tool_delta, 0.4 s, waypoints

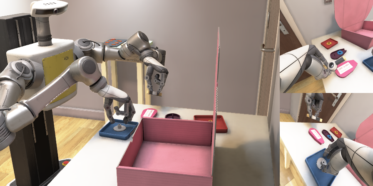R -90 509 1095, 0 100 0, 99 0 12, 30, tips 15 27 134, 26 74 136, 6 74 135, -11 43 71. L 49 470 1283, -16 92 -37, -92 0 39, 3, tips 16 -37 134, 17 -64 135, 7 -48 67, -11 -47 60. Base. Camera 551, -1 35 94, 100 3 0

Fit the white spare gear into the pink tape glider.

R497499514500500500488t501506500i500492500m500495500r500500500 L500500500500500500497t502485495i502516494m500500500r500501500
